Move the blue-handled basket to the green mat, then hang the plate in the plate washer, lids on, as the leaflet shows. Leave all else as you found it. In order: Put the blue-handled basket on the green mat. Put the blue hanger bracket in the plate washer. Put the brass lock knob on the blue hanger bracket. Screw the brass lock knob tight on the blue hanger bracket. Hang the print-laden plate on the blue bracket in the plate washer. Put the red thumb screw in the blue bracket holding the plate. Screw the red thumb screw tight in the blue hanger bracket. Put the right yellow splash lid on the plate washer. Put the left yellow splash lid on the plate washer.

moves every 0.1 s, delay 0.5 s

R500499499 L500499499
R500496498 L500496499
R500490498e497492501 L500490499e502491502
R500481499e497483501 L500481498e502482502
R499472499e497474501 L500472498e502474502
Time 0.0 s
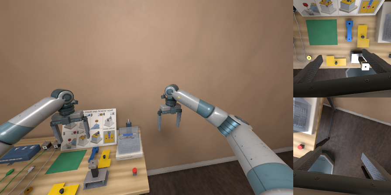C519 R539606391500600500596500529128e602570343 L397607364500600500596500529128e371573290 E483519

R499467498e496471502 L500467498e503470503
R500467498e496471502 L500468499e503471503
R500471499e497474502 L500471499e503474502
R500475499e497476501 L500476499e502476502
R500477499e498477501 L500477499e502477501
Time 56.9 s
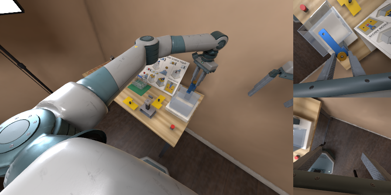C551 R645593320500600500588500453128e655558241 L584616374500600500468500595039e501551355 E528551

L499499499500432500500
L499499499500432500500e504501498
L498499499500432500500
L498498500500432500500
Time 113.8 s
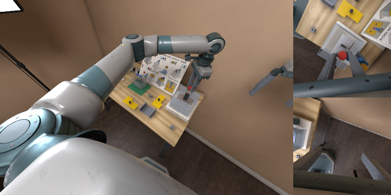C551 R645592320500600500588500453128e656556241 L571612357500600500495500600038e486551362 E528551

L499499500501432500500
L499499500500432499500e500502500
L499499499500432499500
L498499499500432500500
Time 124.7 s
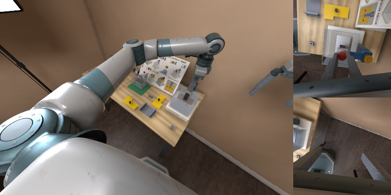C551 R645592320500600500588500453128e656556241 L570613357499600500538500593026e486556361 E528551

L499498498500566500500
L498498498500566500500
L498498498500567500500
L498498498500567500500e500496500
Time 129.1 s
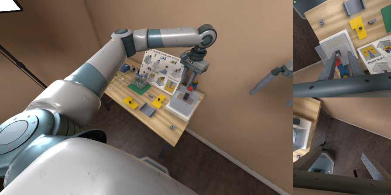C551 R645591320500600500588500453128e655556242 L560605358500600500443500582037e475547365 E528551

L439526505500495501500
L439526505500495501500e441512491
L439526505499495500500e443509488
L439526505499494500500
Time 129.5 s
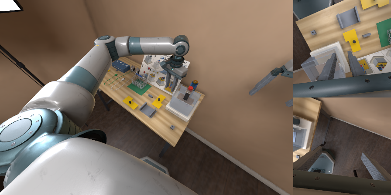C551 R645592320500600500588500453128e656556241 L536617360501600500437500578037e453555368 E528551

L439527504500495500500
L440526504500495500500
L439526504500495501500
L440526505500494501500
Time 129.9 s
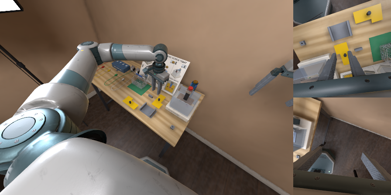C551 R645592320500600500588500453128e656557241 L515627362500600500432500574037e432560366 E528551

L440526505500494501500
L445526504500495500500
L453526503500496500500
L467524502
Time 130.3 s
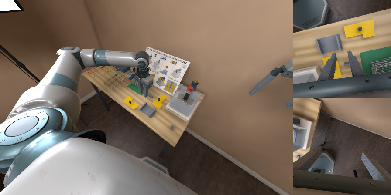C551 R645592320500600500588500453128e656556241 L496635364500600500428500570037e411563359 E528551

L482521501
L494514500
hold
L501502499
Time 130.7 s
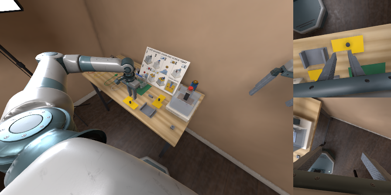C551 R645592320500600500588500453128e656556242 L473646366500600500423500564037e392565350 E528551

hold
hold
hold
hold
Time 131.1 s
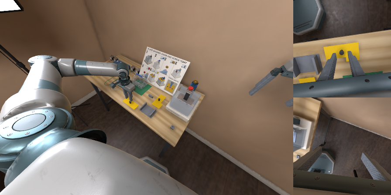C551 R645592320500600500588500453128e656556242 L467653367500600500422500563037e386566345 E528551

hold
L501498499
hold
hold
L501499499
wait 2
L499505499
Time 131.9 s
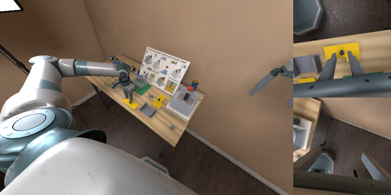C551 R645592320500600500588500453128e656556242 L467653367500600500422500563037e387567345 E528551

L499511499
L499520499e506505503
L500525500
L500524500500501500500
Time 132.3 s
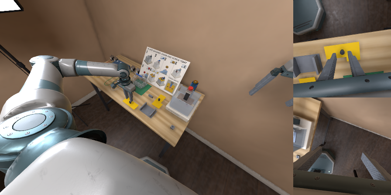C551 R645592320500600500588500453128e656556242 L467653367500600500422500563037e387567346 E528551

L500519500
L500510499
hold
L500500499
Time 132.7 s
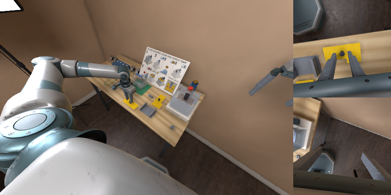C551 R645592320500600500588500453128e656556242 L467658367500600500422500563037e387568346 E528551

L500499499501500500464
hold
hold
hold
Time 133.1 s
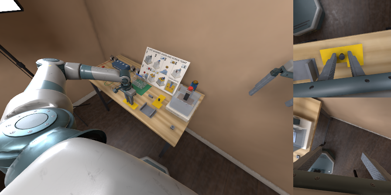C551 R645592320500600500588500453128e656556242 L467665367500600499423500564037e389570346 E528551

hold
hold
L500493499
L500486499500499500500
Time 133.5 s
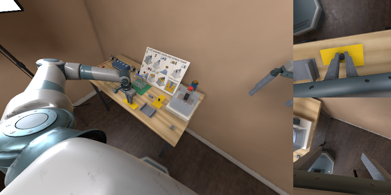C551 R645592320500600500588500453128e656557242 L467665367500600500423500564016e389571346 E528551

L500472499500496500500
L500459499500491500500
L502446498500487500500
L506439498500483500500
L518441495499481500500
L532447493499480500500
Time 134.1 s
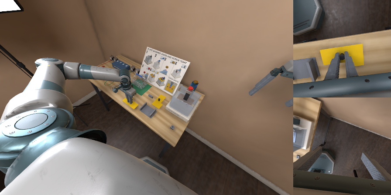C551 R645592320500600500588500453128e656556242 L467662367500600500422500563016e389570346 E528551

L547458490499481500500e542490528
L556467488500481500500
L560473487500482500500
L561474487500482500500
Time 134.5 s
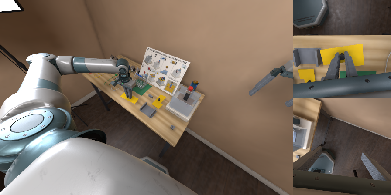C551 R645592320500600500588500453128e656556242 L468643367500600501413500549016e386564346 E528551

L561474487500482500500
L561475487500482500500
L561475486500483500500
L561475487500483499500e564489515
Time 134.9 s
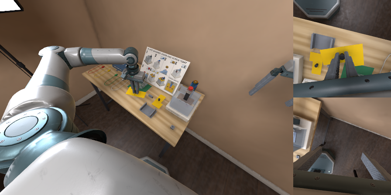C551 R645592320500600500588500453128e656556242 L485629364500600500404500527016e398560353 E528551

L561474487500482499500e566487511
L561475487500482499500e566486507
Re499499502 L561475487500482500500e566484505
L560476487501482500500e564484500
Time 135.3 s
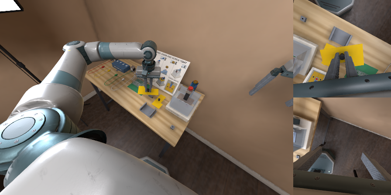C551 R645592320500600500588500453128e656556242 L506620359500600500400500505016e419558363 E528551

L560476487501482499500
L561473487501482499500
L560474487500482499500
L560475487500482499500
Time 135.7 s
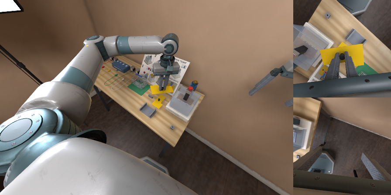C551 R645593320500600500588500453128e656557241 L528612355500600499401500483016e442555367 E528551

L560475487500482499500
L558479487501482499500
L550496489501481499500
L539516492501480499500e537506485
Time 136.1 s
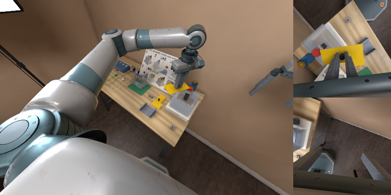C551 R645592320500600500588500453128e656556241 L547604351500600500407500464016e465548367 E528551

L522537495500480499500e521518492
L509547499500483499500
L500547500500489499500
L497540501
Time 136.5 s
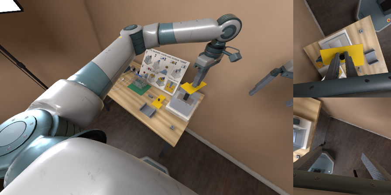C551 R645592320500600500588500453128e656557241 L572595346500600499419499442016e486543361 E528551

L496531502500498500500
L495525504
L495519505
L495514505
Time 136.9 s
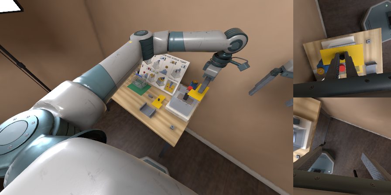C551 R645592320500600500588500453128e655556242 L580605345500600500433500426016e496547357 E528551

hold
L497503501
hold
hold
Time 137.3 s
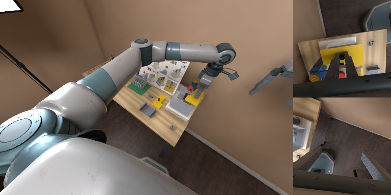C551 R645592320500600500588500453128e656556242 L579618346500600499436499423016e495554358 E528551

hold
hold
hold
L497499499
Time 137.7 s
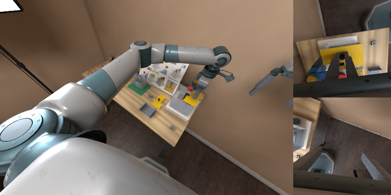C551 R645592320500600500588500453128e656556241 L579622347500600499436500423016e494557358 E528551

hold
hold
L498498500
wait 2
L499500500
L499501500
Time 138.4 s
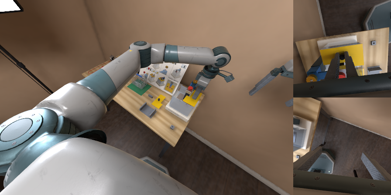C551 R645592320500600500588500453128e656556242 L578622347500600500436500423016e493557358 E528551

L499503500
L499504500
L499504499
L500504498
L500504498
L500504499
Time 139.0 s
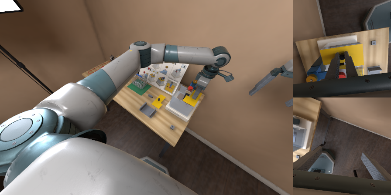C551 R645592320500600500588500453128e656556242 L578622347500600499436500423016e493557358 E528551

hold
L499501499
hold
hold
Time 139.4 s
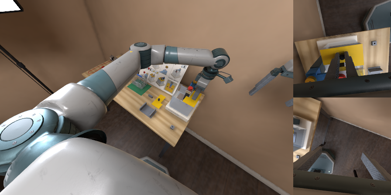C551 R645592320500600500588500453128e656556242 L578624347500600499436499423016e494558358 E528551

L499500499500500499515
L499498499500500499514
L499494499
L499487499500500500505
L498475499
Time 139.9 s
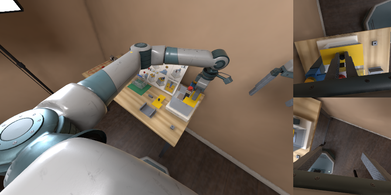C551 R645592320500600500588500453128e656556242 L579625347500600500436500423016e494559358 E528551

L498463500
Re499501502 L496451501e501471500
L491447503e495469502
L476460511e480478508
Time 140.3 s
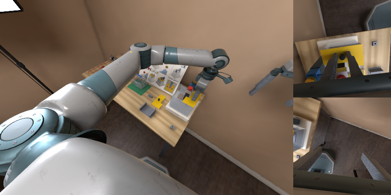C551 R645592320500600500588500453128e656556242 L578624347501600500436500423032e493559358 E528551

L460480519e463492514
L448501524e453504516
L445514526e448512516
L446521526e450514513
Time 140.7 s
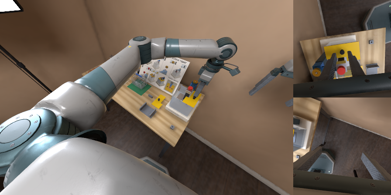C551 R645592320500600500588500453128e656556242 L578611347500600500436500423036e494552358 E528551

L447523525
L447526524
L448526524
L449529524
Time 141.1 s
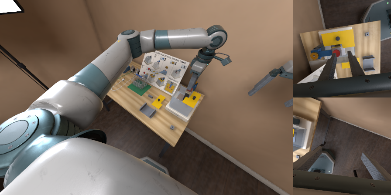C551 R645593320500600500588500453128e656557242 L567605353501600500436501423036e482548363 E528551

L451534522
L458540520
L465546516
L477553510e481526496
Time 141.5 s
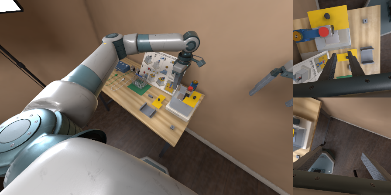C551 R645592320500600500588500453128e656557241 L546613363501600500436500423036e463552367 E528551

L488556505e493526496
L496553501
L499545500501499500500
L499533499
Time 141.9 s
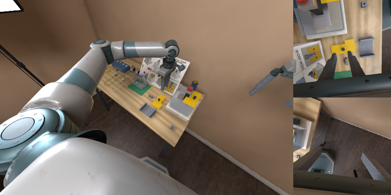C551 R645592320500600500588500453128e656557241 L531626371501600500436500423036e446559367 E528551

L499521499
L499510499
hold
hold
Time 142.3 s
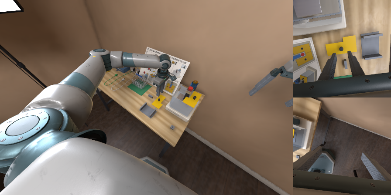C551 R645592320500600500588500453128e656557241 L526646373500600499436500423036e441569366 E528551

hold
hold
hold
L500499500
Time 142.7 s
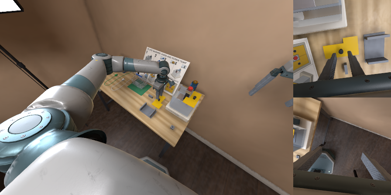C551 R645592320500600500588500453128e656557241 L526654373500600500437500423036e442574365 E528551

hold
L501499499
L500499499
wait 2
L499504499
L499510500
L500520500
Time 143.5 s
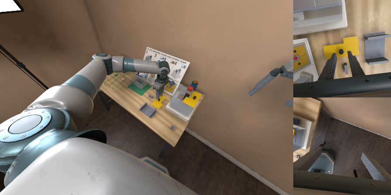C551 R645592320500600500588500453128e656557241 L526654373500600500437500423036e442574365 E528551

L500525501
L500524500
L499519500
L499510500
hold
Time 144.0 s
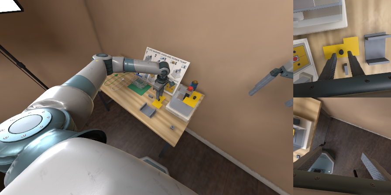C551 R645592320500600500588500453128e656557241 L526654373500600500437500423036e442575365 E528551

hold
L499499499500500500464
hold
hold
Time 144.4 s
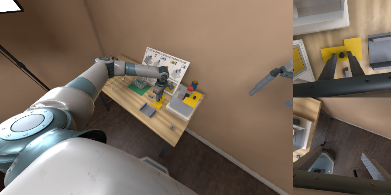C551 R645592320500600500588500453128e656557241 L527663374500600500437500423036e443579364 E528551

hold
hold
hold
L500493499
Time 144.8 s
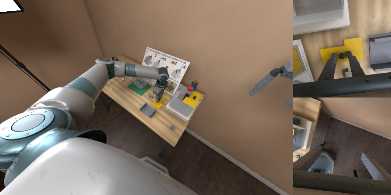C551 R645592320500600500588500453128e656557241 L527665374500600500437500423025e443580364 E528551

L500486499
L500471500
L499458500e500476506
L499445500
L499437499
L503434497
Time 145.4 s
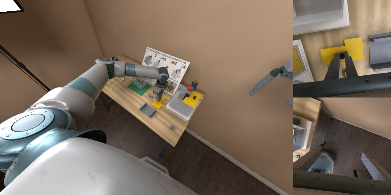C551 R645592320500600500588500453128e656557241 L527664373500600500437500423016e443580363 E528551

L508433496
L519437493
L530443490
L543455485e547475502
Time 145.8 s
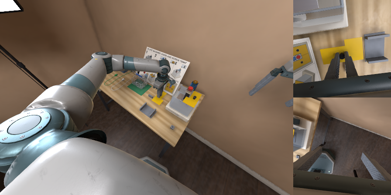C551 R645592320500600500588500453128e656557241 L527651374500600500437501423016e442572365 E528551

Re499501502 L551465482
L555475481e557484496
L552480482e556492493
L538497486e540502494
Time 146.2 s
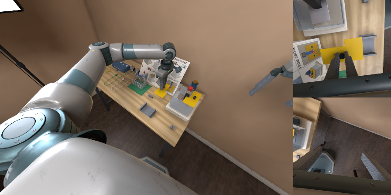C551 R645592320500600500588500453128e656557241 L531626372500600500437500423016e444561367 E528551

L523509491e526508495
L512520495e513512497
L507521496e511515497
L505520497e507512498
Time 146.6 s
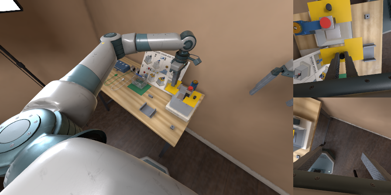C551 R645591320500600500588500453128e656556242 L546614367500600500437500423016e461552367 E528551

L505513497e507509498
L502508498
L500502499500501500500
hold
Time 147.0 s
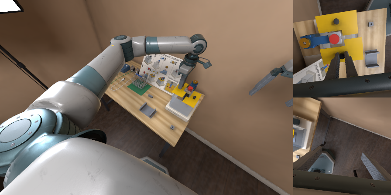C551 R645592320500600500588500453128e656557242 L558617363500600500437500423016e472554365 E528551

hold
hold
hold
hold
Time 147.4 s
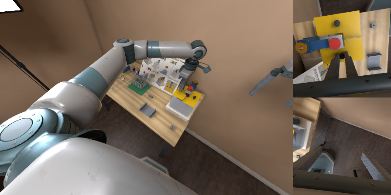C551 R645592320500600500588500453128e656557241 L559622363500600500437500423016e474557365 E528551

hold
L498499499
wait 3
L499500499500499500500
L499501500
L499503500
L499503500
L498503500
L498503500
L498504500
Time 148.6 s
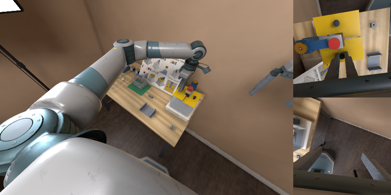C551 R645592320500600500588500453128e656557241 L559622363500600500436500423016e474557365 E528551

L498504500
hold
hold
L498500500500500500515
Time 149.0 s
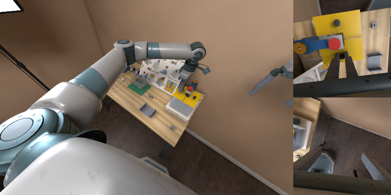C551 R645592320500600500588500453128e656557241 L559624363500600500437500423016e474558365 E528551

L498499500500500500514
L498494500
L499487499
L499474499
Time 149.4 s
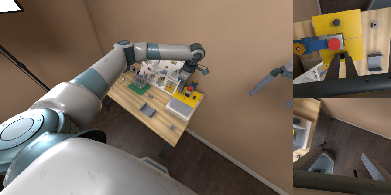C551 R645592320500600500588500453128e656557242 L559625363500600500437500423016e474559365 E528551

L498463498500500500540
L493453493500500500540
L487449485500500500540
L478453475500500500514e485475503
